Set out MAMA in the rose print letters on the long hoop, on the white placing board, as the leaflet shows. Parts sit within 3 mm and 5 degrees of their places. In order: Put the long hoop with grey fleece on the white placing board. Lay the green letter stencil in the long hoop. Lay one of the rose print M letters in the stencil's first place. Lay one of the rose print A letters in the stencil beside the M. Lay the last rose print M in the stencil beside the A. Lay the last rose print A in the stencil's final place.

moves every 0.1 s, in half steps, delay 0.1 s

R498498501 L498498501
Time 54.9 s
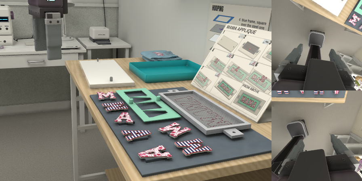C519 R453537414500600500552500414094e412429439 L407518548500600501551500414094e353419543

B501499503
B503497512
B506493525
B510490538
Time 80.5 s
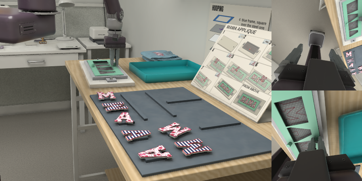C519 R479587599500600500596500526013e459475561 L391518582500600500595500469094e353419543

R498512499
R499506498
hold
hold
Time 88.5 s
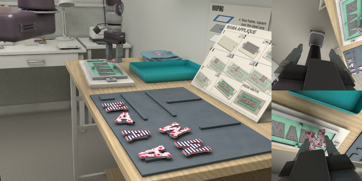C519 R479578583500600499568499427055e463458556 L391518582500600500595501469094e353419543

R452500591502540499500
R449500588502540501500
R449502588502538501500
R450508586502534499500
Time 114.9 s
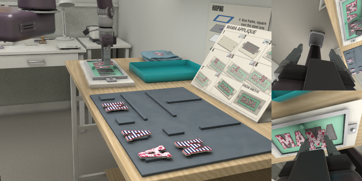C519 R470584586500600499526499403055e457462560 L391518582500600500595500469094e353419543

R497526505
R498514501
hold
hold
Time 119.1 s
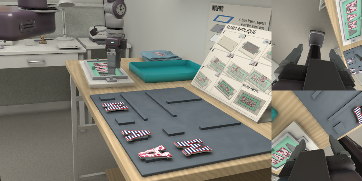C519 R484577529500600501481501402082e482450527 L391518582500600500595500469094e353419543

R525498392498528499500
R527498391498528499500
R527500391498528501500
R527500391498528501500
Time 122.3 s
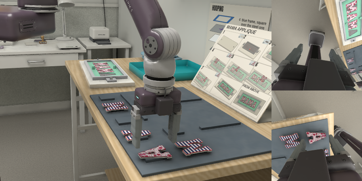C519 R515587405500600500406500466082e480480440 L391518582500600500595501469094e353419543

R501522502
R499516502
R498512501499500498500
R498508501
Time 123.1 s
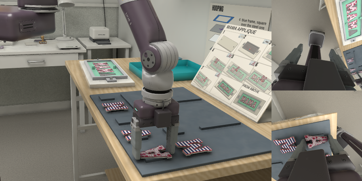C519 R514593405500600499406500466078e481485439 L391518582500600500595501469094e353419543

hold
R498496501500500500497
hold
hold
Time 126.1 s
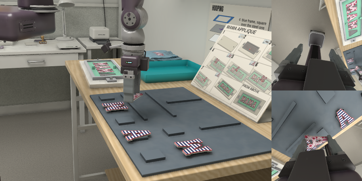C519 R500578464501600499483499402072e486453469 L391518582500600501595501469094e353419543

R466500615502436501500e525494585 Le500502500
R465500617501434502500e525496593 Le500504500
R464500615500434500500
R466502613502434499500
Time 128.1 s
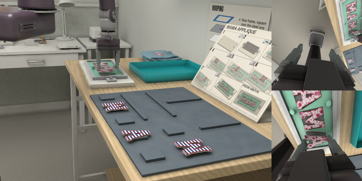C519 R474586572500600500597500526072e462461555 L391518582500600500595500469094e353420543

R498514501
hold
hold
hold
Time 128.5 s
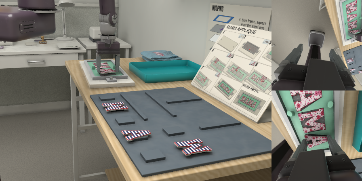C519 R474589573500600501597500526072e463464557 L391518582500600500595500469094e353420543

hold
hold
R499500496
hold
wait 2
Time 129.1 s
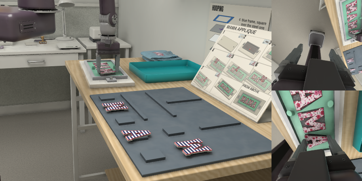C519 R474589573500600501597500526072e463465557 L391518582500600500595500469094e353420543

R499500496
R499502496
R497504497
R498504499
R498506499
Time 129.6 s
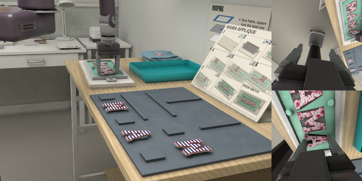C519 R474590572500600501597500526072e463465557 L391518582500600500595500469094e353420543

R499508498
hold
hold
R498498499
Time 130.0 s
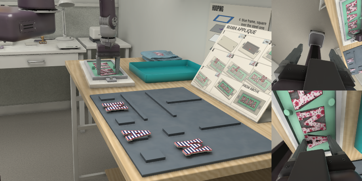C519 R474591572500600501597500526072e464467557 L391518582500600500595500469094e353420543

hold
R498498499500500500507
hold
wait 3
R498490499
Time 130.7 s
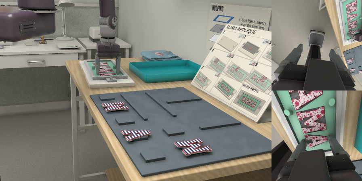C519 R474591572500600501597500526079e464467557 L391518582500600500595500469094e353420543

R498480499
R498466499
R498452501499500498515
R498432507
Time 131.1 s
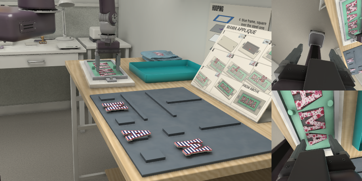C519 R474587572500600501597500526079e463463556 L391518582500600500595501469094e353420543

R495418514
R491412529
R486416541
R487428543
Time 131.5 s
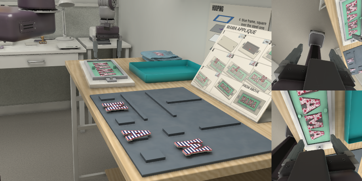C519 R473570576501600501597499526094e458451552 L391518582500600500595501469094e353420543

R489442536
R491460527
R494474516
hold
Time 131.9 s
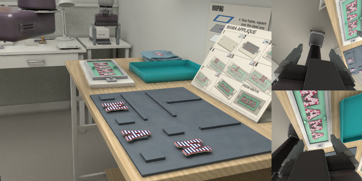C519 R471560583501600500597499526094e453444550 L391518582500600500595500469094e353420543

hold
hold
hold
hold
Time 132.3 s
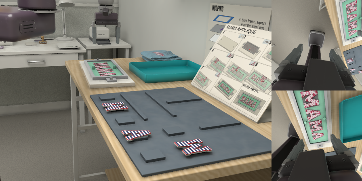C519 R471559584501600500597499526094e452443550 L391518582500600500595500469094e353420543

hold
hold
hold
hold
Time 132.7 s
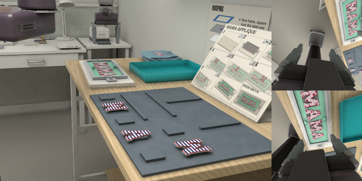C519 R471559584501600500597499526094e452443550 L391518582500600500595500469094e353420543

done
